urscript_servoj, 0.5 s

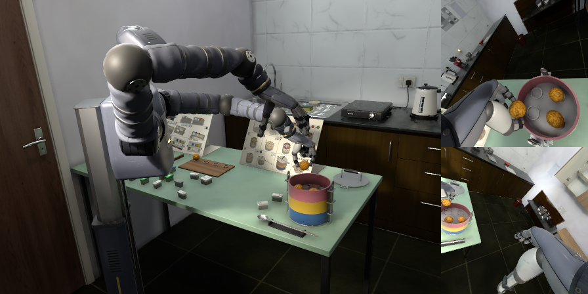R joints -6 130 26 121 105 -56 50, 463 -271 464, 0 0 -100, 100 0 0, 96, tips 15 -12 123, 21 106 124, 4 106 125, -13 107 122, -28 104 102. L joints 77 29 -84 90 46 -73 66, 635 90 206, -1 0 -100, -100 0 1, 22, tips 15 -21 124, 14 -72 125, 7 -43 69, -10 -41 61, -21 -40 55. Torso joints 769. Base. Camera 246 -1203 764, 5 94 -33, 100 -7 -7
servoj([-0.1058, 2.2736, 0.4489, 2.1132, 1.8293, -0.9727, 0.8748]) # right
rq_move(0) # right
set_thumb([0.015, -0.012, 0.123]) # right
set_index([0.021, 0.106, 0.124]) # right
set_middle([0.004, 0.106, 0.125]) # right
set_ring([-0.013, 0.107, 0.122]) # right
set_little([-0.028, 0.104, 0.102]) # right
servoj([1.3503, 0.5029, -1.4661, 1.5719, 0.8032, -1.2676, 1.1465]) # left
rq_move(198) # left
set_thumb([0.015, -0.021, 0.124]) # left
set_index([0.014, -0.072, 0.125]) # left
set_middle([0.007, -0.043, 0.069]) # left
set_ring([-0.010, -0.041, 0.061]) # left
set_little([-0.021, -0.040, 0.055]) # left
set_torso([0.769])
set_base([0.000, 0.000, 0.0000])

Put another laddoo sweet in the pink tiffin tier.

servoj([-0.1070, 2.2713, 0.4469, 2.1139, 1.8272, -0.9708, 0.8747]) # right
servoj([1.3348, 0.4804, -1.4948, 1.5356, 0.7783, -1.2238, 1.1536]) # left
rq_move(237) # left
set_thumb([0.015, -0.026, 0.123]) # left
set_index([0.015, -0.068, 0.125]) # left
set_little([-0.021, -0.040, 0.056]) # left
set_torso([0.770])
set_base([0.000, 0.000, 0.0002])
